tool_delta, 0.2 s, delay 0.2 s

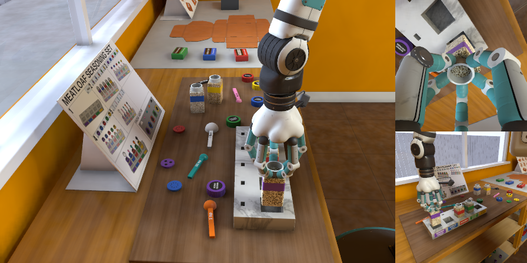R 138 506 657, 0 100 0, -12 0 -99, 31, tips 0 -26 146, 24 -8 145, 13 19 145, -12 19 145, -22 -7 145. Base. Camera 660, -2 53 85, 100 4 0

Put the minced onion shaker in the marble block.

R500501523501501497485t500517491i477500488m491486491r510488492l518501491
